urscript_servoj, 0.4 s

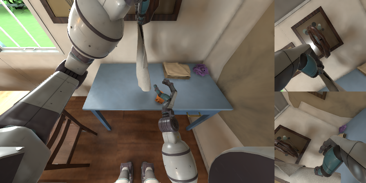R joints -17 5 -9 133 -55 -20 149, 507 -154 1096, 84 52 17, 53 -85 -1, 59, tips 21 18 153, 30 97 155, 5 98 155. L joints 75 17 -43 127 15 -112 49, 620 -18 1421, 53 -3 -85, -85 4 -53, 0, tips 20 -47 154, 30 -59 154, 5 -63 155. Torso joints 570. Base. Head 0 52. Camera 100 -1 1543, 61 0 -79, 0 -100 0
servoj([-0.3044, 0.0944, -0.1619, 2.3260, -0.9631, -0.3426, 2.6007]) # right
rq_move(129) # right
set_thumb([0.021, 0.018, 0.153]) # right
set_index([0.030, 0.097, 0.155]) # right
set_middle([0.005, 0.098, 0.155]) # right
servoj([1.3069, 0.2916, -0.7419, 2.2086, 0.2614, -1.9581, 0.8596]) # left
rq_move(255) # left
set_thumb([0.020, -0.047, 0.154]) # left
set_index([0.030, -0.059, 0.154]) # left
set_middle([0.005, -0.063, 0.155]) # left
set_torso([0.570])
set_base([0.000, 0.000, 0.0000])
set_head([0.0011, 0.9085])

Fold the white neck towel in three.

servoj([-0.3039, 0.0952, -0.1613, 2.3254, -0.9621, -0.3424, 2.6012]) # right
set_index([0.030, 0.098, 0.155]) # right
servoj([1.3075, 0.2909, -0.7427, 2.2072, 0.2610, -1.9583, 0.8594]) # left
set_thumb([0.022, -0.057, 0.151]) # left
set_index([0.029, -0.054, 0.152]) # left
set_middle([0.006, -0.058, 0.153]) # left
set_base([0.000, 0.000, 0.0001])
set_head([0.0031, 0.9085])
